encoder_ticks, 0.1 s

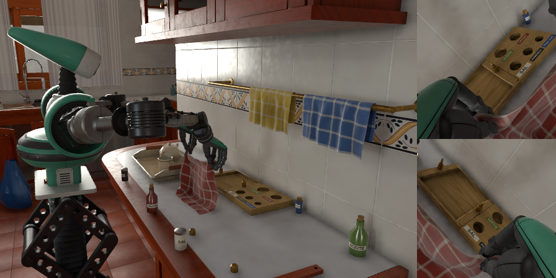R joints 120 67 -122 118 77 -45 40, 480 -192 184, -2 8 -100, 94 33 1, 0, tips 12 50 123, 23 53 126, 3 55 127, -12 47 121, -28 49 109. L joints 87 42 -85 114 59 -67 58, 479 24 191, -2 -9 -100, -94 35 -1, 0, tips 17 -45 125, 22 -56 127, 4 -45 125, -13 -47 121, -28 -49 109. Torso joints 333. Base. Camera -86 -1313 591, 43 87 -23, 90 -45 -1
3413,2805,659,3396,2925,1533,2501,0,12,50,123,23,53,126,3,55,127,-12,47,121,-28,49,109,3042,2522,1084,3341,2723,1286,2708,0,17,-45,125,22,-56,127,4,-45,125,-13,-47,121,-28,-49,109,333,0,0,2048

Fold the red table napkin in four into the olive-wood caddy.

3384,2771,659,3350,2926,1559,2493,0,21,83,102,18,28,114,5,40,119,-12,47,122,-28,49,109,3027,2505,1078,3295,2714,1310,2686,0,20,-83,102,18,-29,115,6,-36,119,-13,-47,121,-28,-49,109,333,0,0,2048
